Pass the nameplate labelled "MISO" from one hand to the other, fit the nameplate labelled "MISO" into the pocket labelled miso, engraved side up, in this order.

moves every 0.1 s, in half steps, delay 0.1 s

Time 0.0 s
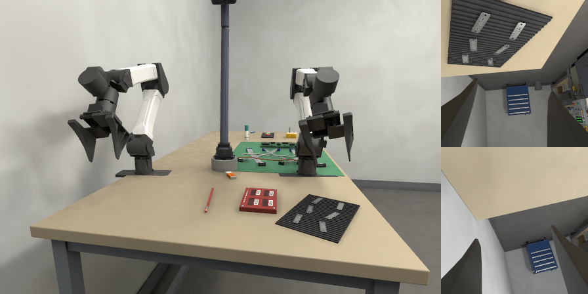C511 R420541421506576435599489496075 L572542411490570429591478465075

hold
R513494488500484500500 L477498480501504507500
R534482466500460500500 L445496450506510519500
R556468439497434500500 L409502420511514528500
R576450411493416498500 L377498393511520533460
R586444399486408496500 L369502387509518535460
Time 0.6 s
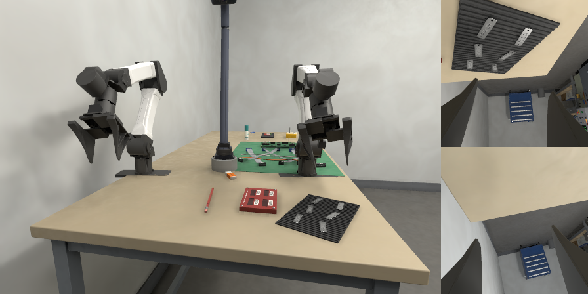C511 R423541418512578438599490506075 L569546409486575435591484461075

R592450396485408495500 L377514401510516529478
R596464400485410495500 L399518424509512522500
R599472406486414494500 L421518445506510516500
R597480413486424494500 L446510460502508511500
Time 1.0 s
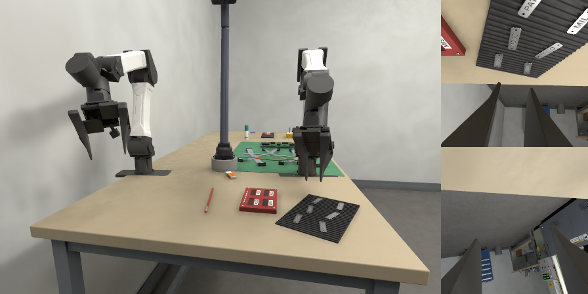C511 R433534401536574443589491544075 L553550396473579445588497453030

R591486424489434494500 L462498470500504508500
R576494440492448494500
R560500457496462496500 L477484478
R541502474499474496500
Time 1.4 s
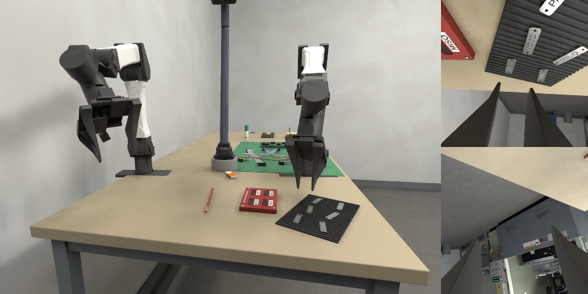C511 R446532387555569453569494572075 L549553394470580449587501450030

R528502489
hold
hold
L480490480494502508497
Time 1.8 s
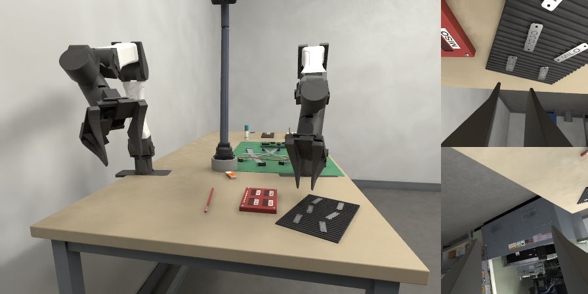C511 R449532384558569456565494576075 L548553393470580449587501450030

L472504472491502511500
L462522461488500516500
L458544457488500516500
L459562464491502516500
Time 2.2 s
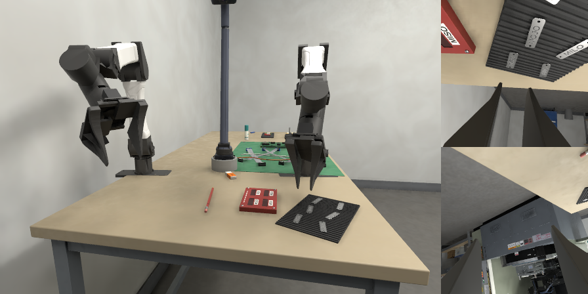C511 R449532384558569456564494576075 L547553391468578447587501450027

L465568475494502514500
L469562480494502514500
L473550484
L477542489
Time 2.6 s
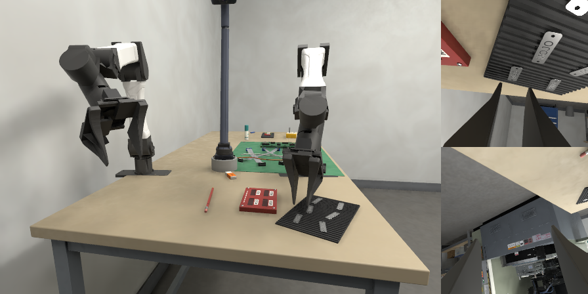C511 R449532384558569456564494576075 L544563388465576445587504450027

L480536496497502508500
L484534503500502506500
hold
L486526505
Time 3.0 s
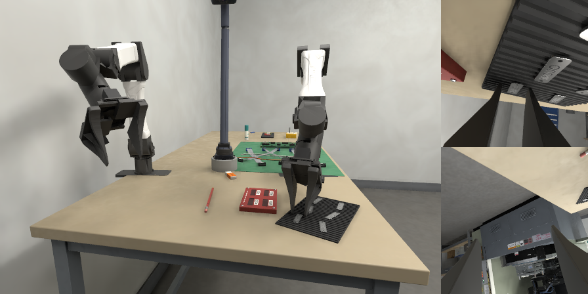C511 R449532384558569456564494576075 L543566387464574443587504450027

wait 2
L486526505501502504497
hold
L485526508504502504497
hold
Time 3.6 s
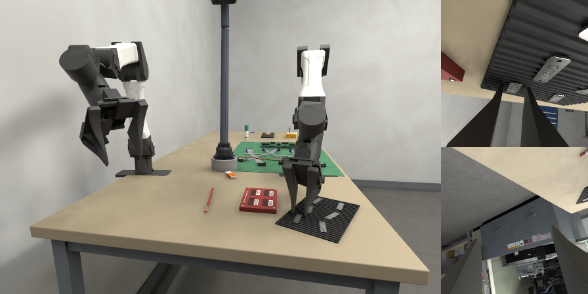C511 R449532384558569456564494576075 L544566386464573442587504451021

L484526512504504504497
hold
L485524513505504506497
hold
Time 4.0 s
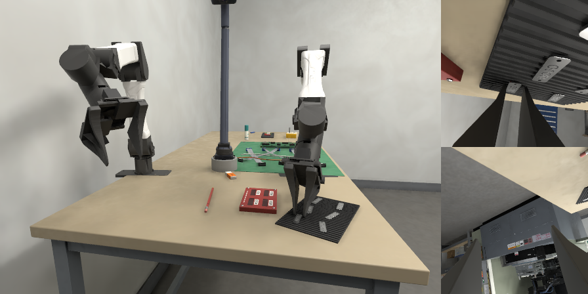C511 R449532384558569456564494576075 L543566386464573442587504450015

L487524512505502503497
hold
L489524512505502503497
hold
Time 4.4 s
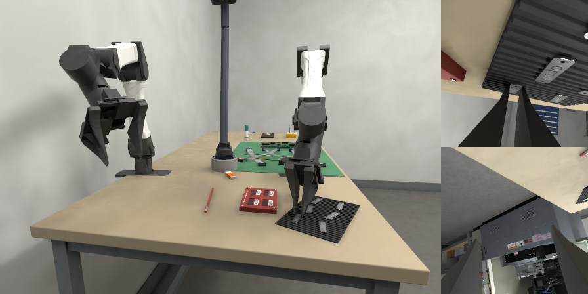C511 R449532384558569456564494576075 L543566386463573442587504450011

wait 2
R527496497499484496500 L485492519508512500500
R547496495497474494500 L477458526510524499500
R571496493493462493500 L455428524509548498500
R591498494492454491500 L430402517503574500500
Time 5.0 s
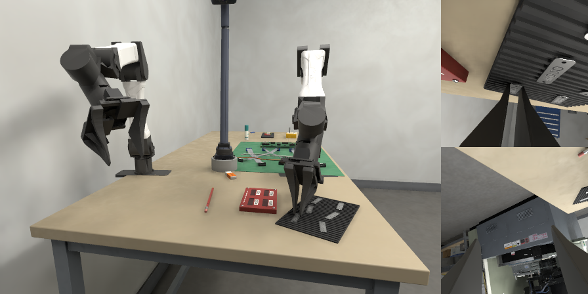C511 R453532383561568459559495580075 L542565387461575447584506446011

R602500497491450490500 L410398505497588505500
R606500499491448490500 L405412505495594510500
R606498502489448488500 L403438515497594511500
R606498504489450488500 L404464524501594510500
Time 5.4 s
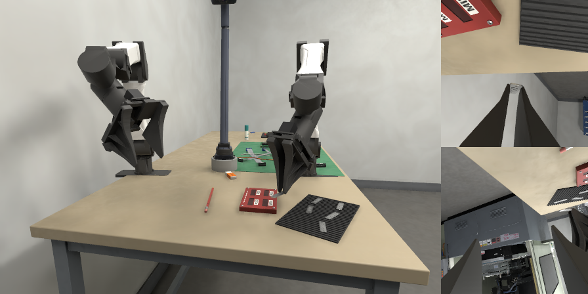C511 R467532383571564470540498592075 L530548383441570459559502419011

R602498508489452488500 L405476534502592511500
R597500510491456487500 L403468536499590517500
R587500510492460488500 L402458531493586522500
R579502510493464490500 L405452529491580526500
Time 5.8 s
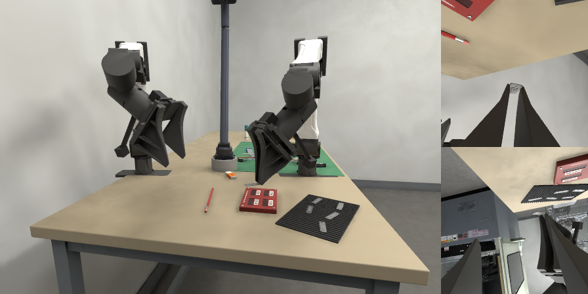C511 R480533384579559482521501598075 L517543384427566483525503403011

R567500509495470491500 L412456525491570526500
R558500510496474493500 L424462523493558525500
R546502510497480494500 L440472517496544520500
R536502508500484494500 L455482513498532513500
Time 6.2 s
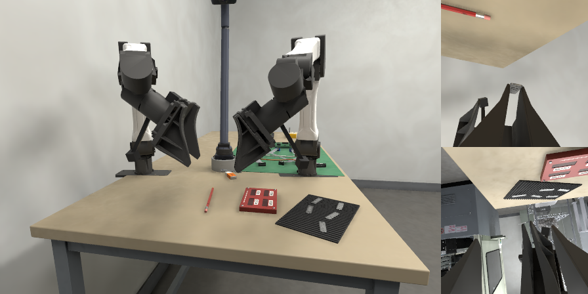C511 R487533385581557489511504599075 L507537385419558499500498400011

R527504506502488496500 L470490508
R518502502
hold
hold
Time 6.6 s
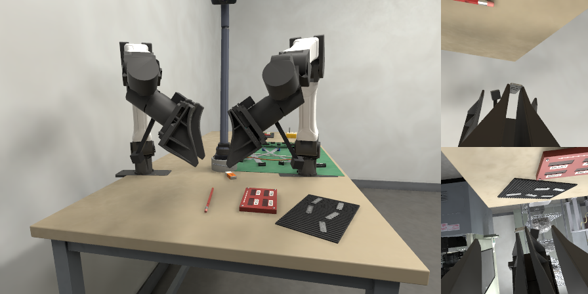C511 R490533385582556492507505600075 L504535385417555505491496400011

hold
hold
R512504508506498500500 L487498512507504502500
R514504509505500503500 L483494518511502503500
R519504512507502505500 L480492523514500504500
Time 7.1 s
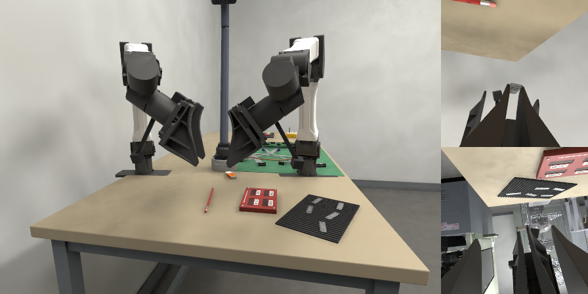C511 R490533385582556492507505600075 L504535386417555506491496400011

R522504515508504506460 L480490526517500504500
R519506515508504506460 L480490526
R516504512507504507463 L483490523514500504500
R514504509505504506500 L483490520
